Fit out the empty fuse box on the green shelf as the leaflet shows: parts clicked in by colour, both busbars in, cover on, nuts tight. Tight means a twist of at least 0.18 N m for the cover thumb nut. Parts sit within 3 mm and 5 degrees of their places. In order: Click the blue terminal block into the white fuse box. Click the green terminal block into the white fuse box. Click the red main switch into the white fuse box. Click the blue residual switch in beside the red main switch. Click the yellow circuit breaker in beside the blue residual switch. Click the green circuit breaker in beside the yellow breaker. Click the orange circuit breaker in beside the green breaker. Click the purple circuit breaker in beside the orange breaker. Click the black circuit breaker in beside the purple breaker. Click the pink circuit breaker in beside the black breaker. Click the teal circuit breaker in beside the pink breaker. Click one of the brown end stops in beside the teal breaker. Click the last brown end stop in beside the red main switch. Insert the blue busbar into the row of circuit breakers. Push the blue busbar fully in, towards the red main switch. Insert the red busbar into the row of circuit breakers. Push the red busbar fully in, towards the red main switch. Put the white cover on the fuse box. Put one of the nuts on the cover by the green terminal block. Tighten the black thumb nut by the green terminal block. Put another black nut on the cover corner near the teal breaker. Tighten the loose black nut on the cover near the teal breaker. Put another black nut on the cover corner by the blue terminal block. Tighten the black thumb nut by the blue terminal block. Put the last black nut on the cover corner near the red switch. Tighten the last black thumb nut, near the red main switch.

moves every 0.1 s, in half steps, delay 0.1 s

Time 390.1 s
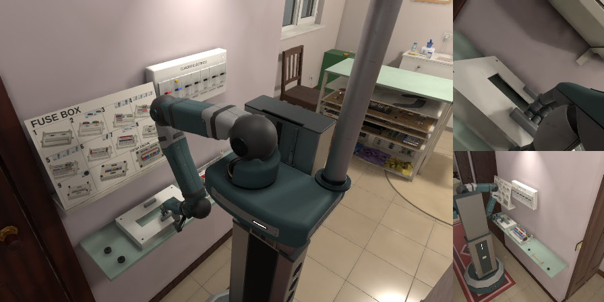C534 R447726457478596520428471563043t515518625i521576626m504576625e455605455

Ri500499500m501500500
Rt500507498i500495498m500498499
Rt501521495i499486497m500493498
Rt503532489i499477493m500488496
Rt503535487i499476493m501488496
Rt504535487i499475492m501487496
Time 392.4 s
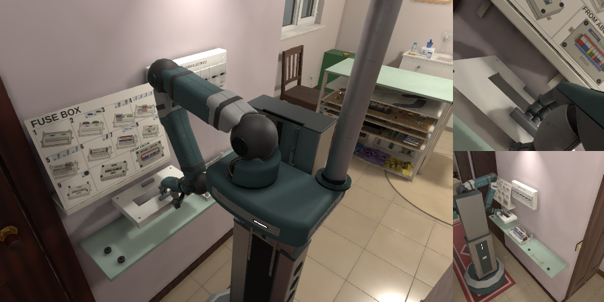C534 R448700460479596521428471563035t516522624i521573625m504573625e457577456

B458500500
B449500501
B442500501
B436500501
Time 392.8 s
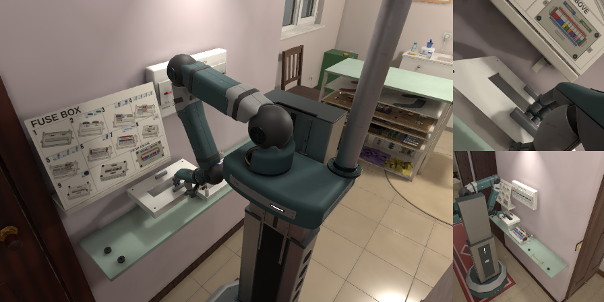C534 R461700474479596520428471563035t516522624i521573625m504573625e468577469

B433500501
B432500501
B432500501
B433500500
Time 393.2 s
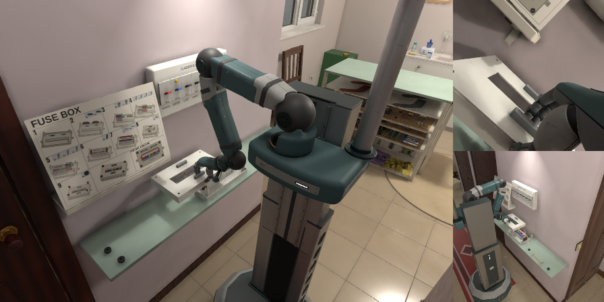C534 R482700498478596519428471563036t516522624i521573625m504573625e486577489

B439500501
B446500501
R475500471 B455500501
B462500500
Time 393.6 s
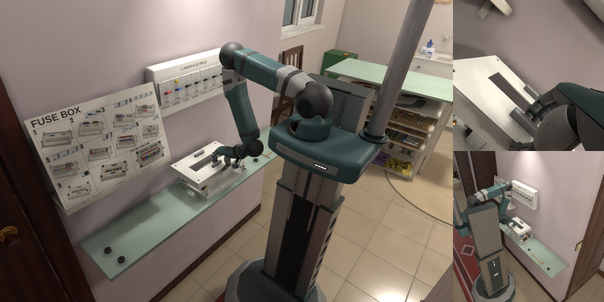C534 R498700516479596520427471562035t516522624i521573625m504573625e504577509

B472500500
B484500500
hold
hold
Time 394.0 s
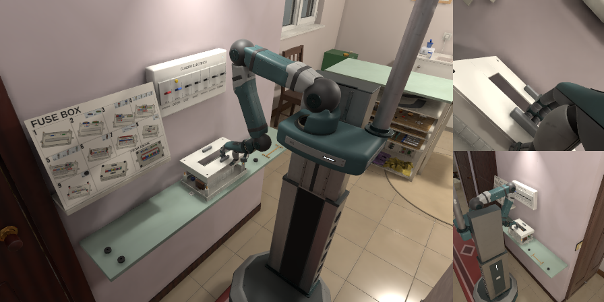C534 R506700524478596519428471562035t516522624i521573625m504573625e512577518

hold
hold
R478516475500500498500
R476528477
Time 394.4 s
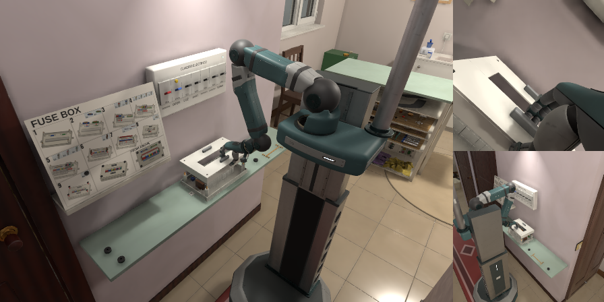C534 R505700524478596520428471562035t516522624i521573625m504573625e512577518

R478522477
R480508476
hold
hold
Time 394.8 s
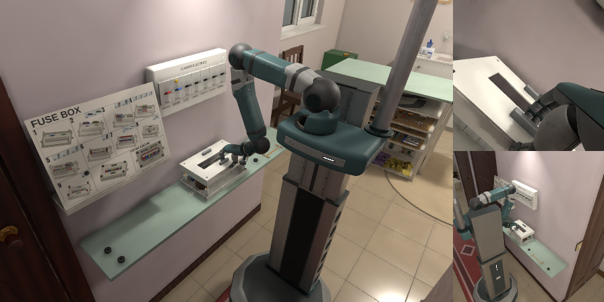C534 R505704524479596519427472562035t516522624i521573625m504573625e512580518

R479508473
R479518473
R481526474t502534488m500487496
R480528476
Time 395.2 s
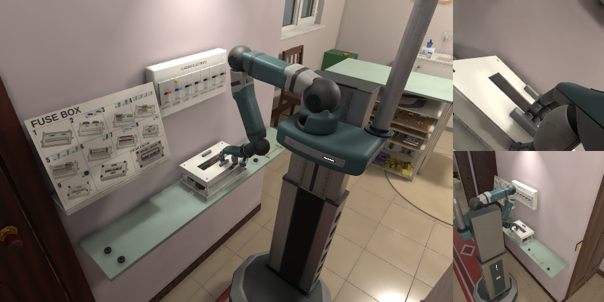C534 R505706524479596519427472562035t516522624i521573625m504573625e511582518

R480528476
R480528478
R480524476
R480518478
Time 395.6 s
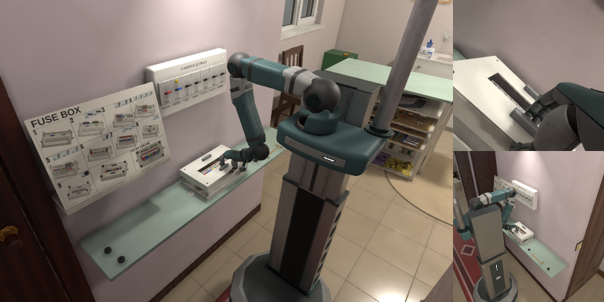C534 R505712524479596519427472562035t515522624i521572625m504573625e511589519

R480512476
R480506476
hold
hold
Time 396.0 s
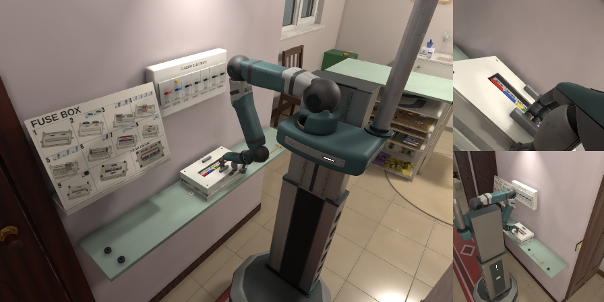C534 R505714524479596519427472562035t515522624i521572625m504573625e510591519

R480506478
R478510479500502500500
R480510478
R480508476
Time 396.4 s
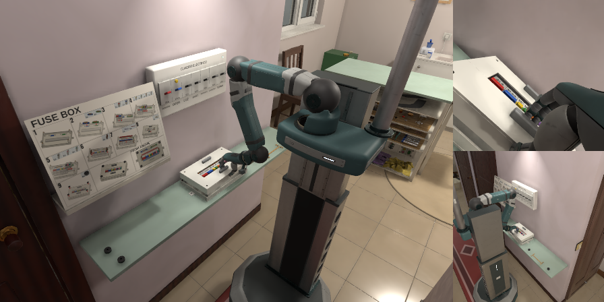C534 R505716524479596518427472563035t515522624i521572625m504573625e510592519

R480506476
R480506478
R480508478
R480508478
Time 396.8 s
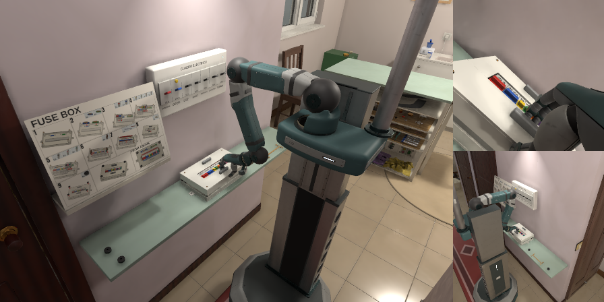C534 R505717524479596518427472563035t515522624i521572625m504573625e510593519

R482508476
R482506476
hold
R480502478
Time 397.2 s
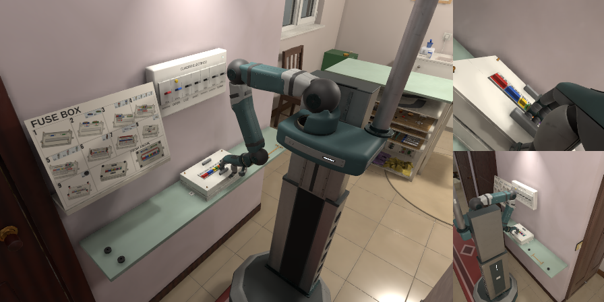C534 R505718524479596518427472563035t515522624i521572625m504573625e511595519

hold
hold
R480504476
R480508476
R480508478
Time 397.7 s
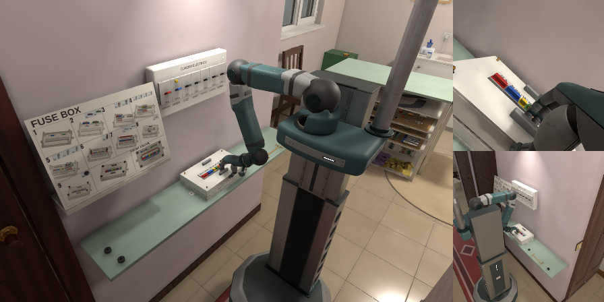C534 R505719524479596518427473563035t515522624i521572625m504573625e511595519

R480506478
R482506478
hold
hold
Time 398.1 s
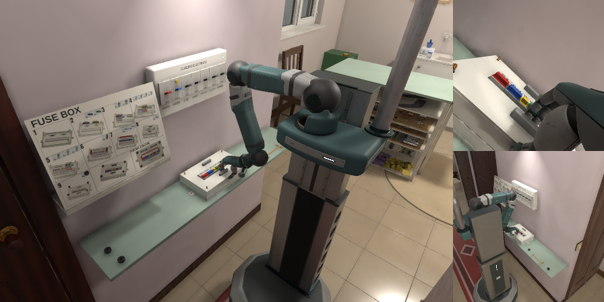C534 R505720524479596519427472563035t515522624i521572625m504573625e511597519

R480506476500500498500t502527492i500481495m500490497
R480504476t500509498i500494499m500497499
Rt500499500i500501500m500501500
R480500476t500497500i500503500m500503500
R480482478t500495500i500505500m500505500
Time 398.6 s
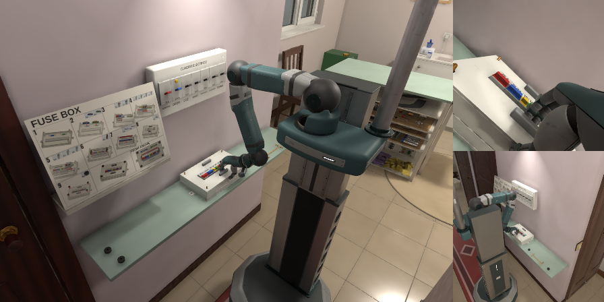C534 R505720524480596518427473563038t515521624i521574625m504574625e510596519

R480462478t500489500i500510500m500510500
R480446476t500492500i500507500m501506500
R480444476t500496500i500502500m501502500
R480464476
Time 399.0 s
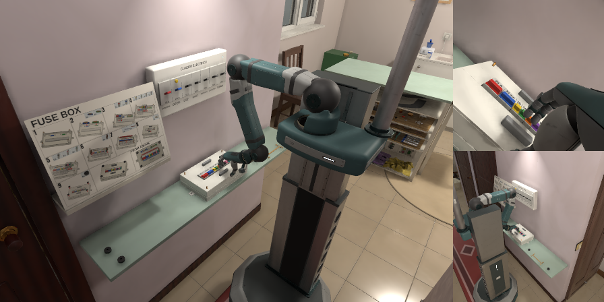C534 R505712524480596518427473562056t515512624i521583625m504583625e511589519

R480488476t500501500
hold
hold
Rt500499500i500501500m500499500
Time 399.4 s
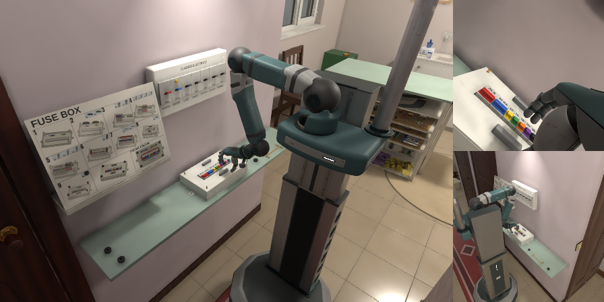C534 R505707524480596518427473562055t515512624i521582625m504582625e511584519

Rt500494501i499507501m500489497
Rt500486501i497516501m500471480
Rt500480499i495519499m501466461
Rt500482498i495515497m502477457
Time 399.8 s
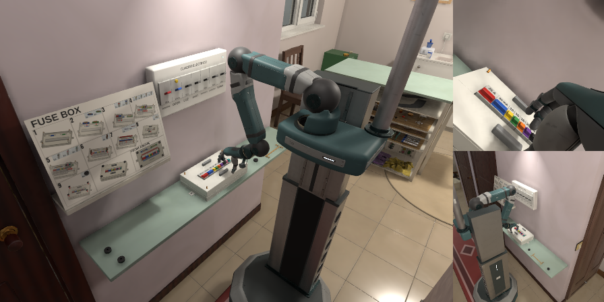C534 R505708524480596518427473562060t515502625i519594627m504559612e511584519

Rm501491472
Ri499503499
Rm500499496
hold
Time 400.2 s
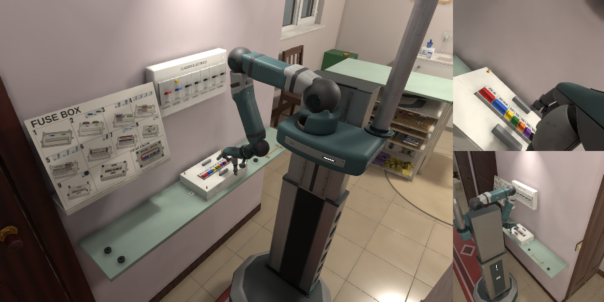C534 R505708524480596518427473562071t515488623i515604624m506544576e511584519

hold
hold
R488506489497506495500t500517502i500489502
R497510506493512493500
R503512515492516490500i500486501
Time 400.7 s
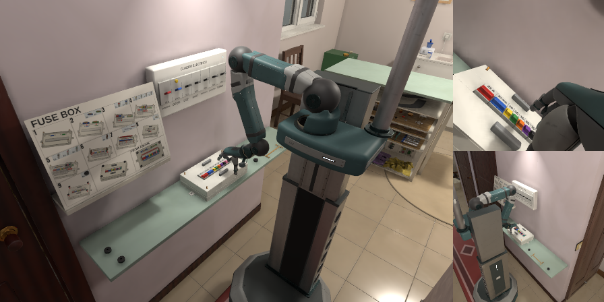C534 R506708526482597517428475565059t515497625i515598626m506543575e512583519

R505510515492516490500t500509499i500490499
R495506503495512493500t500509499i500490499
Rt500511500i500489500
R479502480500502498500t500512500i500487500
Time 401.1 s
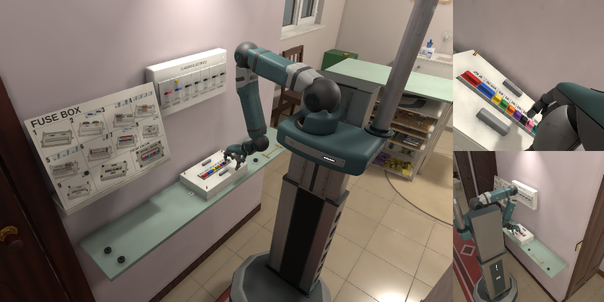C534 R510710532487598513433482572039t515510624i515584625m506543575e517580524

Rt500503500i500496500m500500499
Rt501514498i501486498m500500497
Rt500502500i500496500m501500500
Rt500502500m500500501
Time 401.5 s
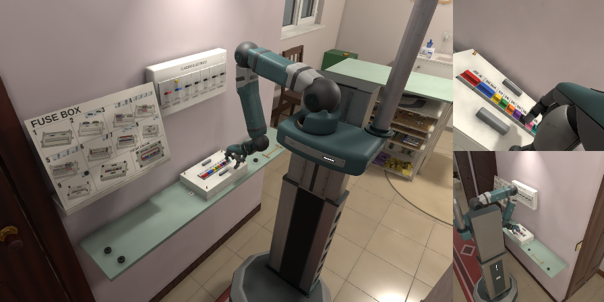C534 R511710532487598513433482572020t515522624i516571625m506543573e517580524

Rt500507499i500492499m500501500
Rt500499500i500501500m500500501 B496500500
B488500500
Rm500500501 B479500500
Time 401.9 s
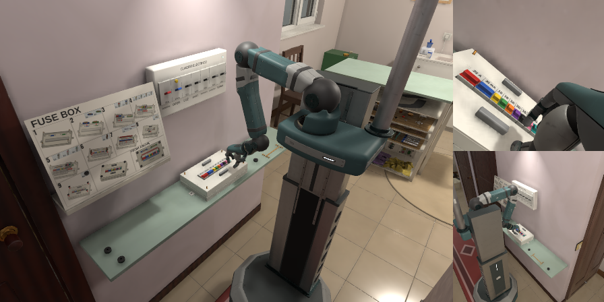C534 R511710532488598513433482572016t515525624i516568625m506544574e518580525

B471500500
B463500500
B458500500
B450500500
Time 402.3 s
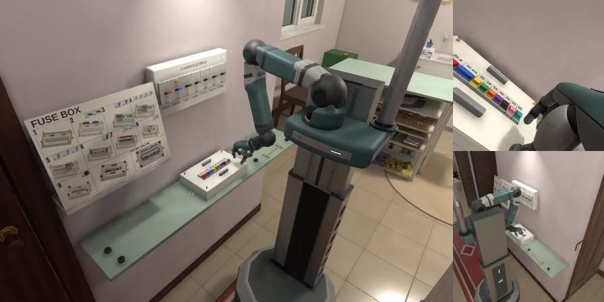C534 R520710543488598513433482572021t515521624i516572625m506544575e526580534

B443500500
B437500500
B433500500
B430500500
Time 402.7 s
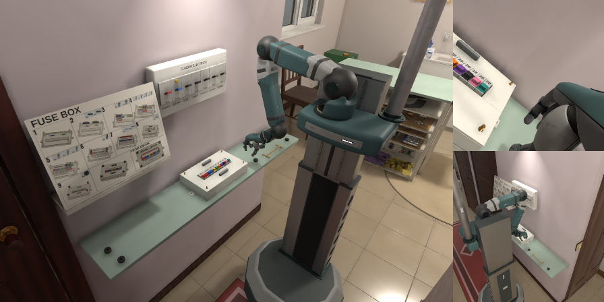C534 R537710561487598513433482572021t515521624i516572625m506544575e541580551

B428500500
B427500499
B428500499
B428500500
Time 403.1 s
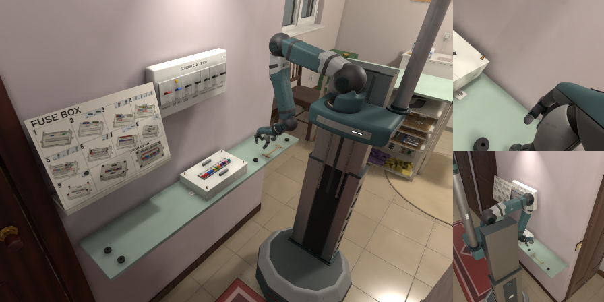C534 R552710580489598514433482572021t515521624i516572625m506544575e561580573

B430500500
B433500500
B439500500
B444500500
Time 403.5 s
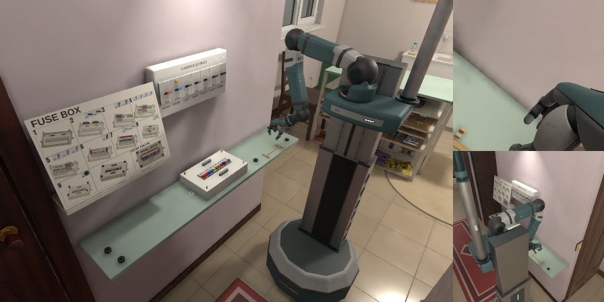C534 R573710603488598513433482572021t515521624i516572625m506544575e580579596

B449500499
B455500500
B463500500
B472500500
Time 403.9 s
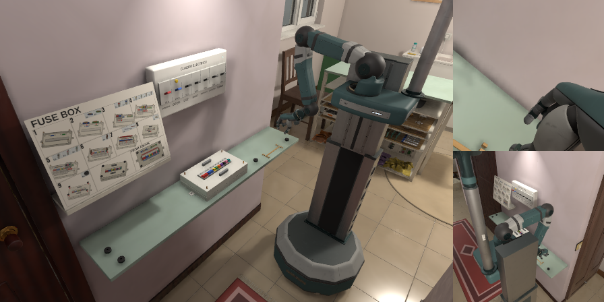C534 R587710619488598513433482572021t515521624i516572625m506544575e595579612

B480500500
B488500500
hold
hold
